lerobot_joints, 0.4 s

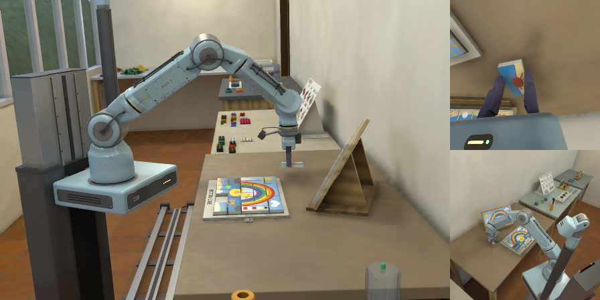R joints -22 51 16 83 -32 57 8, 569 313 52, 0 0 -100, -35 94 0, 34. Torso joints 540. Base. Camera 1148 -1311 532, -44 86 -25, 90 44 -4
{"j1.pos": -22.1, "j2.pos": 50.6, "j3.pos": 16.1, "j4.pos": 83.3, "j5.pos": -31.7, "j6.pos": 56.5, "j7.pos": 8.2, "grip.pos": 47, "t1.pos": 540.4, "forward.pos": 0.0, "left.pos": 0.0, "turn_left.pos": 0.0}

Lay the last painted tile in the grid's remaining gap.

{"j1.pos": -11.3, "j2.pos": 42.5, "j3.pos": 20.6, "j4.pos": 100.6, "j5.pos": -36.7, "j6.pos": 47.6, "j7.pos": -12.2, "grip.pos": 33, "t1.pos": 540.3, "forward.pos": 0.0, "left.pos": 0.0, "turn_left.pos": 0.0}
